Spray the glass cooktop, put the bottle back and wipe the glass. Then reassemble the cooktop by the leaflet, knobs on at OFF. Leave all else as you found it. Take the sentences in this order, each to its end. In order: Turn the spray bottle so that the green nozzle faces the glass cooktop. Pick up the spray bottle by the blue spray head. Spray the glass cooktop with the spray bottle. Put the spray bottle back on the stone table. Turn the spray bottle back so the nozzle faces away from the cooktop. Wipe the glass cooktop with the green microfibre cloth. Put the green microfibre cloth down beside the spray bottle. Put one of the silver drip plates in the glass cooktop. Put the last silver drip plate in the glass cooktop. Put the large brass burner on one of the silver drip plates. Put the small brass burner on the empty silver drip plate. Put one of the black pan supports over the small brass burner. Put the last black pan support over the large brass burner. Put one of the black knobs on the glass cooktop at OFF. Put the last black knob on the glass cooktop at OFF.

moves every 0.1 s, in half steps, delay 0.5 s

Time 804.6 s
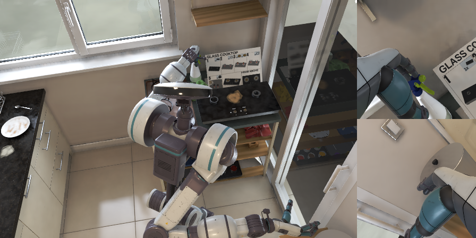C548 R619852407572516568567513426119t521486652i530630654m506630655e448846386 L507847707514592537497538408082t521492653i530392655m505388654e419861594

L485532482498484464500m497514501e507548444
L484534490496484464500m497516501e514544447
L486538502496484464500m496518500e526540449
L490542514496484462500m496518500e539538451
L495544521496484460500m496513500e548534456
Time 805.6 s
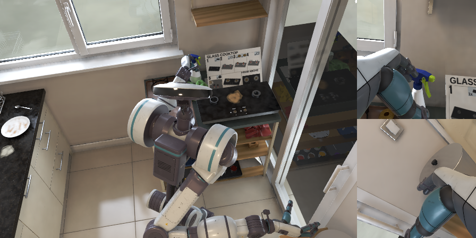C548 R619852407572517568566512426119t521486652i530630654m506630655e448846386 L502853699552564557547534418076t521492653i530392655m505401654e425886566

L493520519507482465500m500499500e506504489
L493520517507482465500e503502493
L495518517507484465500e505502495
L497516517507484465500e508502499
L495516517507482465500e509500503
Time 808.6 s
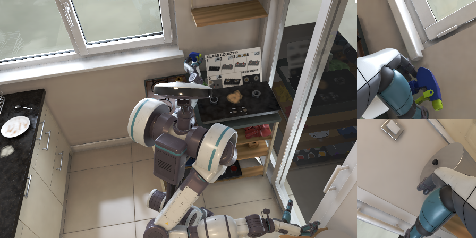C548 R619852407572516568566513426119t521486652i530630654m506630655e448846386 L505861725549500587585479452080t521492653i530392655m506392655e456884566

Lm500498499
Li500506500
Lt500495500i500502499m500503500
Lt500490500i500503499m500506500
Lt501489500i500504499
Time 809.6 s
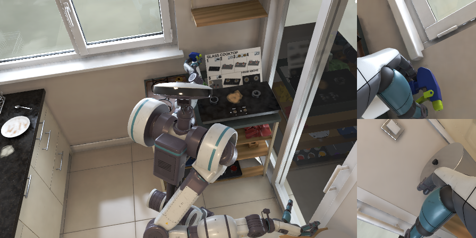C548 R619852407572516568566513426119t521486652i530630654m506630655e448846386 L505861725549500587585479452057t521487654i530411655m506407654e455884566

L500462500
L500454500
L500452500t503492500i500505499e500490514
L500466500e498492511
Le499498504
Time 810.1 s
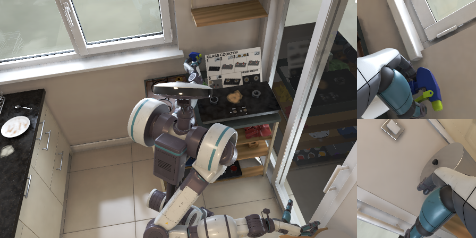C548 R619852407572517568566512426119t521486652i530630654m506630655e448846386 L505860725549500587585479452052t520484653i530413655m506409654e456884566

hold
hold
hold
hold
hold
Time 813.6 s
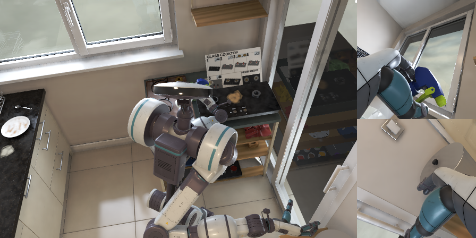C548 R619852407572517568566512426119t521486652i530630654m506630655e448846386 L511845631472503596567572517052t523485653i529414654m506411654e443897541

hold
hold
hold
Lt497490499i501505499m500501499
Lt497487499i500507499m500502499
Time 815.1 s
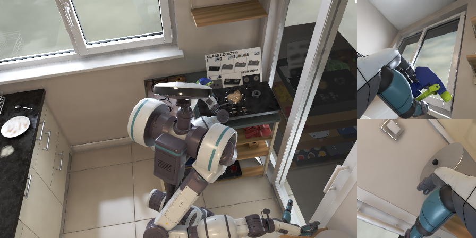C548 R619852407572516568566512426119t521486652i530630654m506630655e448846386 L513845631472504596565574516044t524481654i529417654m506416653e444897542

hold
hold
hold
hold
hold
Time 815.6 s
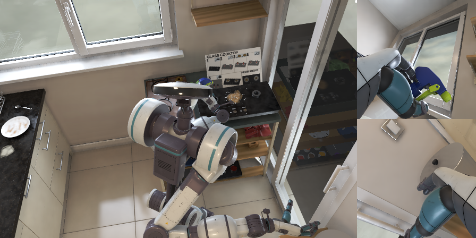C548 R619852407572517568566512426119t521486652i530630654m506630655e448846386 L513845631472504596565574516044t524481654i529418654m506416653e444897542

hold
hold
hold
hold
hold
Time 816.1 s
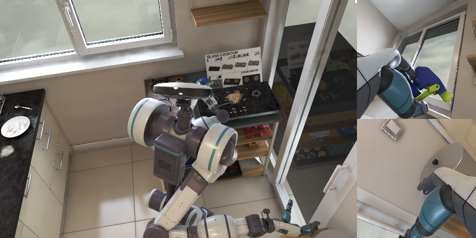C548 R619852407572517568566512426119t521486652i530630654m506630655e448846386 L513845631472504596565574516043t524481654i529418654m506416653e444897542

hold
hold
hold
L495488545496510490500
L490478591497518478500t499488498i500507499
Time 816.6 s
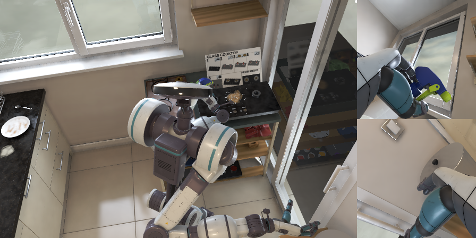C548 R619852407572517568566512426119t521486652i530630654m506630655e448846386 L513845631472504596565574516043t524481654i529418654m506416653e444897542

L486474614496522472500t499489499i500506499m500499500
L485482614496524474500t499490499
L483484612496526472500t498491499
L483488612496526472500i501506499e485480547
L485494610496526472500t499492499e485480545
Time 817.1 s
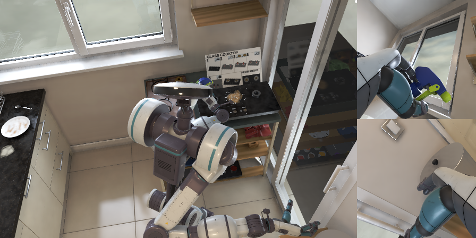C548 R619852407572516568566513426119t521486652i530630654m506630655e448846386 L512844637477506597570570512043t524481654i529418654m506417653e444895546

L486498614496524472500e487478545
L486500614494524473500e486478543
L484498614496524472500t500492499e487476545
L484500614496524472500e485474545
L484500614496524472500t501492499e485472547
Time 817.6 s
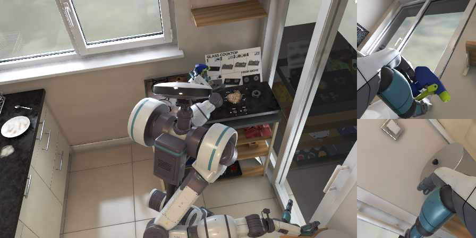C548 R619852407572516568566512426119t521486652i530630654m506630655e448846386 L510840664498511599585552496043t524480653i529417655m506416653e443891555

L484500614496526472500e487470547
L485506610496526472500e487470545
L485518598495524470500t503491499e483474535
L486538581495524470500e482482525
L488562565496524472500e483496507
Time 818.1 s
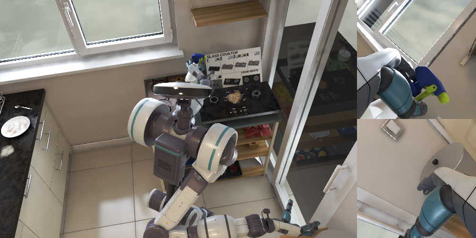C548 R619851407572516568566512426119t521486652i530630654m506630655e448846386 L507840698524511596593526474045t522481653i529417655m506415653e440884570

L489572546496522474500e504512485
L494552523495514483500e513514480
L499518506
hold
L500500498500500500500
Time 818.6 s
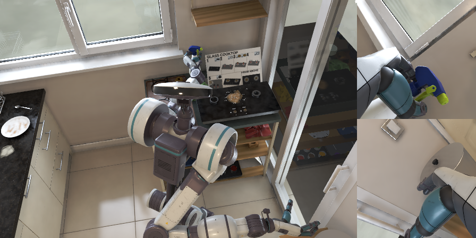C548 R619852407572517568566512426119t521486652i530630654m506630655e448846386 L505844721544505589589504455045t522482653i530416655m506415654e437878577

hold
hold
hold
hold
L500498498500500498500
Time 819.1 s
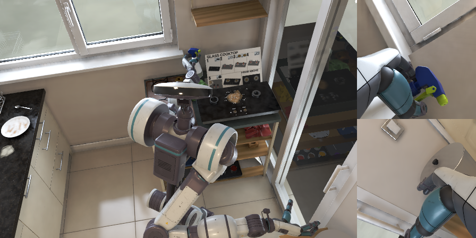C548 R619852407572517568566513426119t521486652i530630654m506630655e448846386 L504854727554501584584492446046t522482653i530416655m506414654e438880575

hold
hold
hold
hold
hold
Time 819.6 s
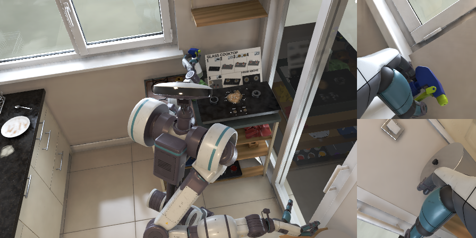C548 R619852407572517568566512426119t521486652i530630654m506630655e448846386 L504854727554500584584492446046t522482653i530416655m506414654e438880575

L500498500
hold
hold
hold
L499512504496500511500
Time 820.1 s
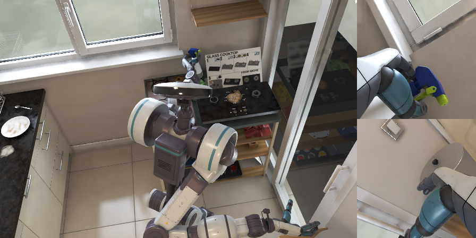C548 R619852407572517568566512426119t521486652i530630654m506630655e448846386 L504854727554500584584491446046t522482653i530416655m506414654e438880575

L497526509493502521500
L497530509495502517500
L498526502497500507500
L500526498
L500524498
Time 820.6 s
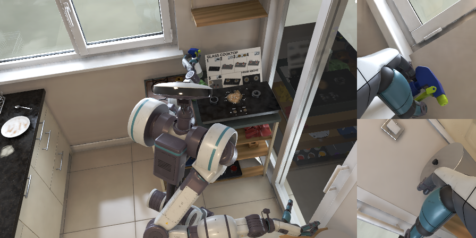C548 R619852407572517568566512426119t521486652i530630654m506630655e448846386 L504854727554500584584491446046t522482653i530416655m506414654e438880575

L502514500
L500506500
Le492498503
hold
hold
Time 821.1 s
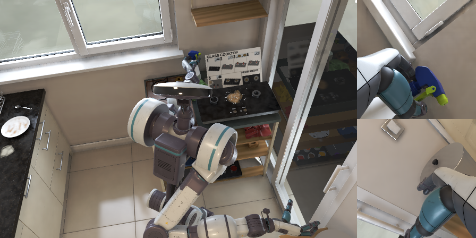C548 R619851407572517568566512426119t521486652i530630654m506630655e448846386 L503862729554509584584498446046t523482653i530416655m506414654e437880575

L500506500t502493500i499505499
L502504500t500498500i500502500m500501500
Lt499500500i500499500m500499500
Lt499499500
Lt499498500i500499500m500499500
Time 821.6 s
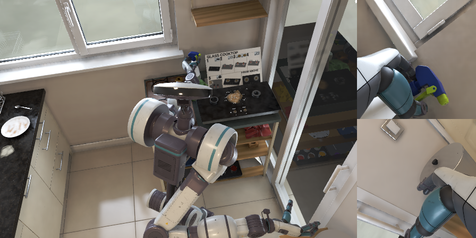C548 R619852407572516568566513426119t521486652i530630654m506630655e448846386 L503863729554509584584498446045t524481653i530417655m506414654e436880575

Lt499498500m500499500
Lt498499500i500498500m500497500
Lt497501499i500492499m500491500
Lt495503499i500484499m500485500
L498504502500500502500t494506499i500481499m500486500
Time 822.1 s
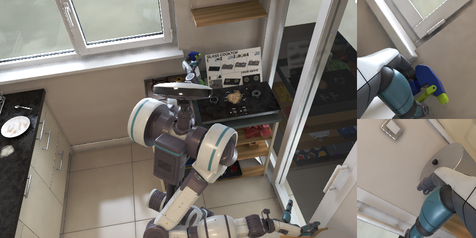C548 R619852407572516568566513426119t521486652i530630654m506630655e448846386 L504863729554509584584498446053t525487654i530414655m506413654e437880575

Lt495509499m500489500
Lt495510500i500492500m500492500
Lt496507500
hold
Lt501498500
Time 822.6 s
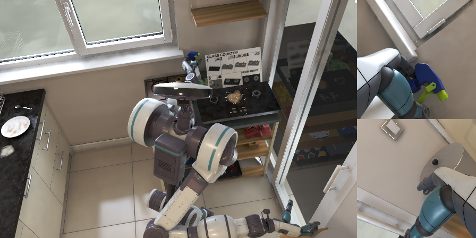C548 R619852407572517568566513426119t521486652i530630654m506630655e448846386 L504864729554509584584497446066t524490653i530405655m506403654e437880575

Lt503495501
L502500498t503495501
Lt502495501
L502500500t501496500
hold
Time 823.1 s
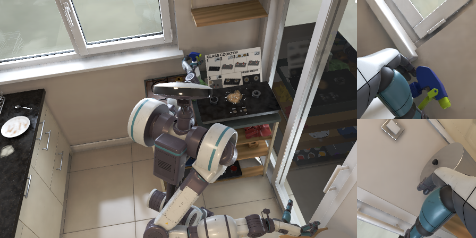C548 R619852407572516568566512426119t521486652i530630654m506630655e448846386 L504864729554509584584498446093t518503652i530390655m506390654e437880575

L502500500t501497500
Lt501498500
hold
Lt500499500
hold
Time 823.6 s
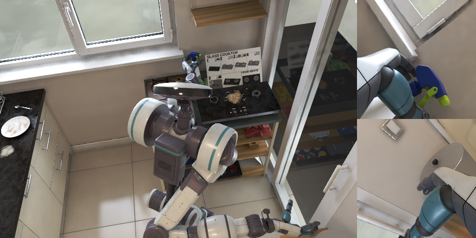C548 R619852407572516568566513426119t521486652i530630654m506630655e448846386 L504864729554509584584498446087t521497653i530390655m506390654e437880575

L497500492t500500501
L479500459
L462500423t500499500i500502500m500502500e441536445
L457496406498502502500t499502499i500505500m500505500e428536439
L462486413499502506500i500509500m500509500e429524448
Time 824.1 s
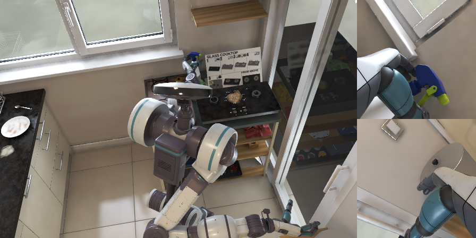C548 R619852407572516568566513426119t521486652i530630654m506630655e448846386 L504864729554509584584498446086t522496653i530390655m506390654e437880575

L482474436495506519500i500510500m500510500
L499466458492510530500i500511500m500511500
L509456468491512534500i500505500m500505500
L511458468489512536500i500505500m500505500
L511454466489512536500t500494501i500501500m500499500e451464538
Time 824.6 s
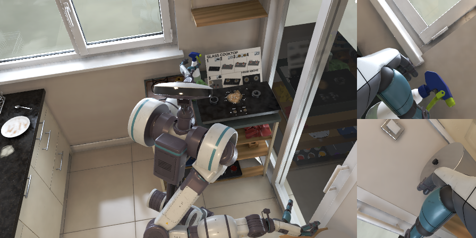C548 R619851407572516568567513426119t521486652i530630654m506630655e448846386 L497863713554511583584499445083t522497653i530394655m506393654e424887563

L509454466489510536500t501490501i500503500m500501500e454460542
L511456468488512536500t500495500i500501500m500502500e460458543
L511456470488512536500t500496500e468458543
L511454470489512536500t500495500e475456544
L513458468489512536500t500491500e479456546
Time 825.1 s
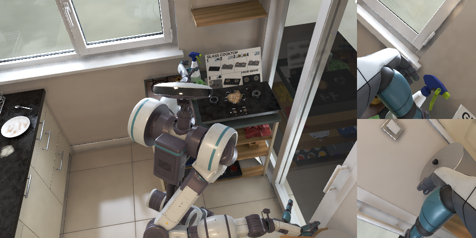C548 R619852407572516568566512426119t521486652i530630654m506630655e448846386 L497855701555531577577517439073t521498653i530406655m506405654e410881568

L513454468489512536500t500489500e487454547
L513456470488510536500t500498500i500501500e493454548
L514456472487510534500t500497500i500503500m500501500
L514462475488512536500t500497500i500499500m500500501
L520466487488512536500t500497500i499500500m499500500
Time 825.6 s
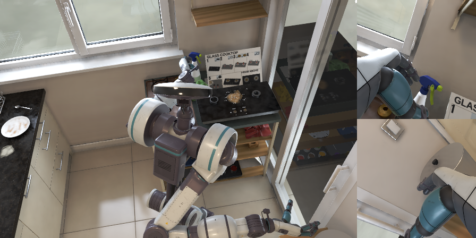C548 R619852407572516568566512426119t521486652i530630654m506630655e448846386 L500844693547555569563534430061t521488654i530407655m506407654e403870579

L524472498488512536500t500494499i500502499m500501499
L528482514489510534500t500498500i500499500m500499500
L532488525489510534500t500499500
L534494535489510534500e542452546
L531496540489512536500
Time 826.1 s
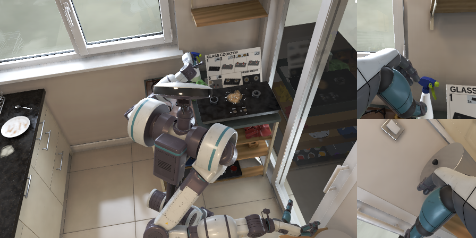C548 R619852407572516568566513426119t521486652i530630654m506630655e448846386 L503835685534573560545543422052t521481654i530409655m506407654e403861589

L523502541489512536500
L519506542489512534500
L513508543489510534500
L507508541489510534500
L503512542489510534500
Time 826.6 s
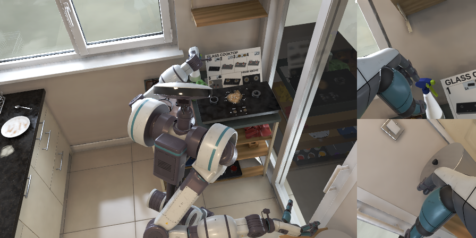C548 R619852407572516568566512426119t521486652i530630654m506630655e448846386 L509831689513586549523546414050t521477653i530407655m506407655e412850601

L501512542491512534500
L500512540491512534500
L500512540491512534500
L500514540489510534500
L501514542489510534500
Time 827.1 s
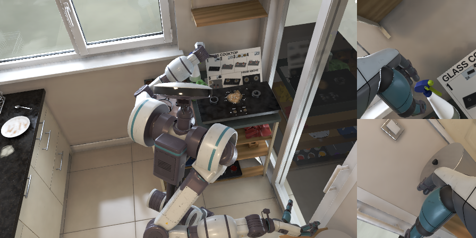C548 R619852407572516568566513426119t521486652i530630654m506630655e448846386 L512833699488591540500541409050t521477653i530407655m506406655e421839609

L503514542491510534500e533462517
L502514540491512536500
L500512540491512536500
L500514540489512534500
L500516540489510534500
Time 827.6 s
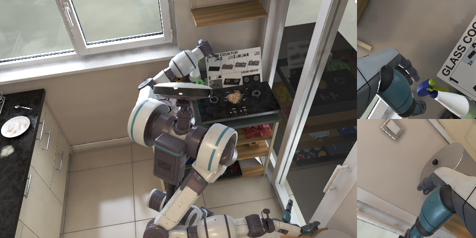C548 R619852407572516568566512426119t521486652i530630654m506630655e448846386 L511837711460585533478526406050t521477653i530407655m506406655e431829615

L500516536491510532500
L501510522495508519500
L499502508499504506500
hold
hold
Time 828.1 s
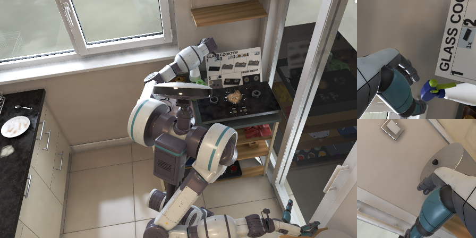C548 R619852407572516568566512426119t521486652i530630654m506630655e448846386 L510840722437571531463508407050t521477653i530407655m506406655e442820618

L492506501494502487500t500498500i500502500m500502500
L486512504488504474500t500497500m500501500
L479514507487504468500t500492499i500505499m500503499
L477516508487504470500t500499500i500501500m500501500
L479524507491502479500
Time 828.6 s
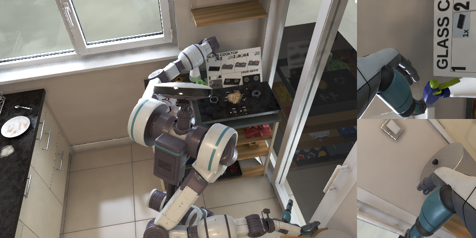C548 R619852407572516568566513426119t521486652i530630654m506630655e448846386 L510841726430564531459500409050t521477653i530407655m506406655e446818619

L483530507
L487538506t500502500i500499500
L487536506
L491522506
hold
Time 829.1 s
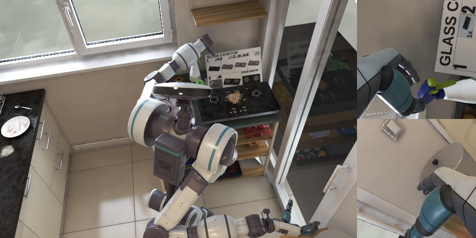C548 R619851407572516568567512426119t521486652i530630654m506630655e448846386 L507845727445579527456500410042t522472653i530411654m506409654e438821618

L500500500500502498500
L502500498t500498500i500501500m500502500
L500500498500500500500t500495500i500505500m500505500
L500500500t500492500i500508500m500508500
Lt500490500i500510500m500510500
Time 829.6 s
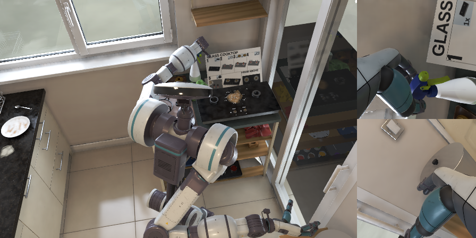C548 R619851407572516568566512426119t521486652i530630654m506630655e448846386 L503853729448582525456500410046t521475653i530409654m506409655e435824617

Lt500489500i500511500m500511500
Lt500491500i500505500m500505500
Lt500504500i500505500
Lt500497499i500503499m500502499
Lt501489497i500507498m500505498
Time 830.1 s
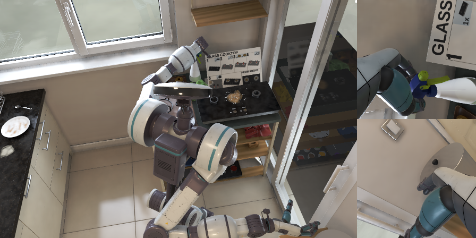C548 R619852407572516568566513426119t521486652i530630654m506630655e448846386 L503853729449582526456500410034t521469653i530415655m506415655e435825617

Lt502480495i500509497m500506498
Lt502480494i500510497m500506498
Lt502480494i500511496m500507497
hold
hold
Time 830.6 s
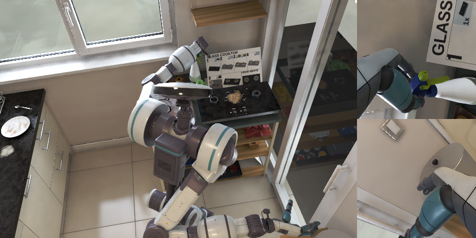C548 R619852407572516568566513426119t521486652i530630654m506630655e448846386 L503853729449582526456500410022t521465654i530423655m506422654e435825617

L500490500500504500500m501507498
L500482500500508500500e485488504
L498482498500520500500
L495490497500530500500
L495496495500536498500
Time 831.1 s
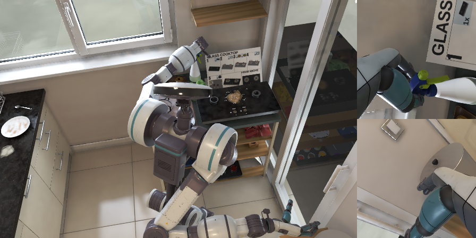C548 R619852407572516568566513426119t521486652i530630654m506630655e448846386 L503853729449582526456500410019t522463653i530423654m505423654e435825617

L495496497500538498500
L495496497500538498500
L497498496500536498500
L495498497500536498500
L496498499498538500500
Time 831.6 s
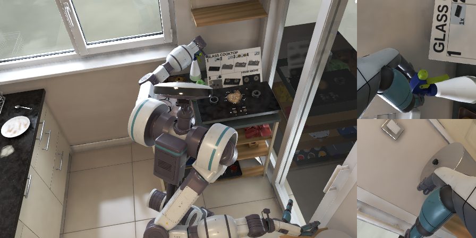C548 R619852407572517568566513426119t521486652i530630654m506630655e448846386 L503850729452582532444500417019t522463653i530423654m506423655e429824617

L494498499498538500500
L496498499498538498500
L496498499500538498500t500482495
L496496499500538498500
L493498497500538498500
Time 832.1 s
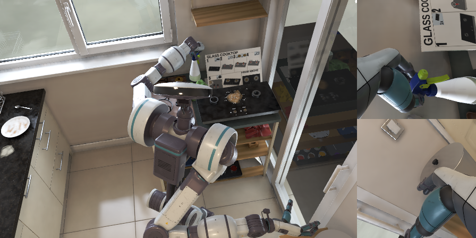C548 R619852407572516568567512426119t521486652i530630654m506630655e448846386 L503850728465582546420500440019t522463653i530423654m506423655e417825615

L494496499498536498500
L496500499498534498500e490490502
L498500500500530498500
L498510500500518500500
L498516500t500486496i499509498m500506498
